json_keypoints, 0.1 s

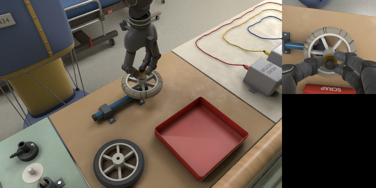R 607 222 883, 0 0 -100, -2 100 0, 17, tips 0 -21 176, 15 19 177, -15 18 177. Camera 1031 -122 1384, -52 41 -75, 64 76 -2
{"arm": {"points": [608.1, 221.9, 1003.1, 607.8, 203.4, 883.1, 607.2, 240.7, 883.2], "thumb": [0.0, -21.3, 175.6], "index": [15.2, 19.0, 177.1], "middle": [-15.2, 18.1, 177.0]}}

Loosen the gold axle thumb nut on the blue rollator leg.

{"arm": {"points": [608.1, 222.2, 1004.1, 612.4, 212.2, 884.1, 602.4, 232.3, 884.1], "thumb": [0.0, -1.2, 167.6], "index": [15.2, 4.9, 172.0], "middle": [-15.2, 5.1, 172.0]}}
